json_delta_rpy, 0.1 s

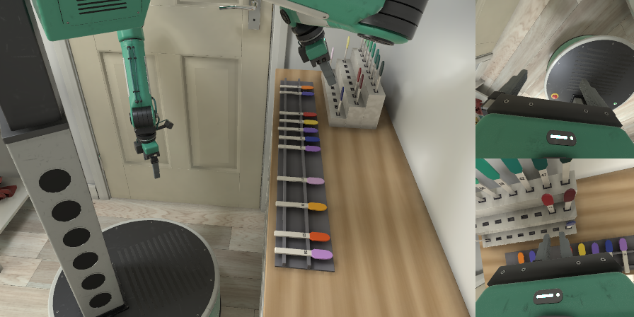R 596 -148 955, 42 -28 -86, -56 -83 0, 19. L 175 253 526, 0 0 -100, -2 -100 0, 110. Camera -77 -839 1412, 39 68 -62, 88 -48 1

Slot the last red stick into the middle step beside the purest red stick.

{"right": {"position": {"x": -8.3, "y": 4.6, "z": -0.1}, "rotation": {"roll": 2.3, "pitch": 3.4, "yaw": 0.1}}}
